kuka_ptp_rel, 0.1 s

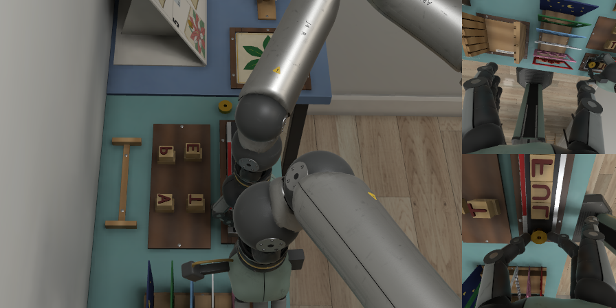R joints 105 50 -120 117 -70 0 -27, 458 -264 36, 1 -1 -100, -100 -3 -1, 26, tips 0 -23 145, 23 81 145, 0 21 146, -23 89 140. L joints 131 4 -114 96 -65 39 -88, 485 -28 250, 0 0 -100, 0 -100 0, 126, tips 0 76 145, 23 -74 147, 0 -74 147, -23 -74 147. Torso joints 709. Base. Camera 597 361 1214, -9 -54 -84, -99 9 5

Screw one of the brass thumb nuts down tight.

R: PTP_REL {A1 0.78, A2 -0.39, A3 -1.14, A4 0.01, A5 0.69, A6 0.24, A7 -11.61}
R: GRIP(27.7)
R: SET_index({index_x 0.0, index_y 3.0, index_z -2.1})
R: SET_ring({ring_x 0.0, ring_y 5.6, ring_z -3.6})
